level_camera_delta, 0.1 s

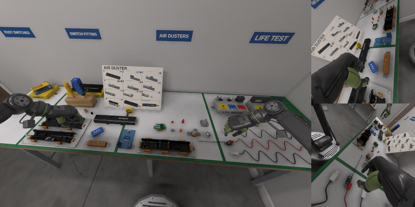R 406 563 328, 0 100 2, -100 0 6, 15, tips 15 26 124, 15 68 125, 7 44 74, -10 40 66, -22 39 59. L -411 496 349, 0 100 0, -81 0 -59, 18, tips 15 -24 124, 15 -70 125, 6 -43 74, -10 -40 66, -22 -39 60. Base. Camera 637, 0 70 71, 100 0 0

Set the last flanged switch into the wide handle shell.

R505517490500500500501t500500500i500500500m500500500r500500500l500500500 L500500500500500500501t500501500i500500500m500500500r500500500l500500500 B500500500
